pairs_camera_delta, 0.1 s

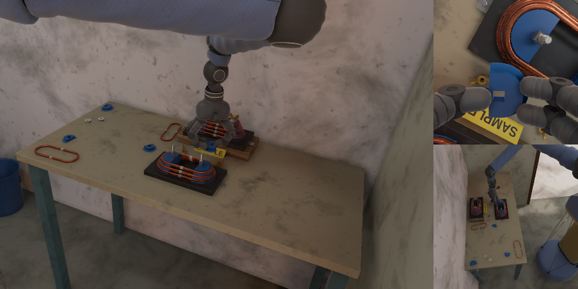R -23 4 1182, -8 85 52, -99 0 -15, 26, tips 0 -26 158, 15 23 160, -15 22 160. Base. Camera 702, 9 -86 -51

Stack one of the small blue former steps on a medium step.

position x=-48 y=-21 z=-10 rotation rx=-1.6 ry=+14.0 rz=+9.2 grip=-15 thumb thumb_x=+0 thumb_y=+7 thumb_z=-3 index index_x=+0 index_y=-8 index_z=-3 middle middle_x=+0 middle_y=-7 middle_z=-3 | base forward=+0 left=+0 turn_left=+0.0
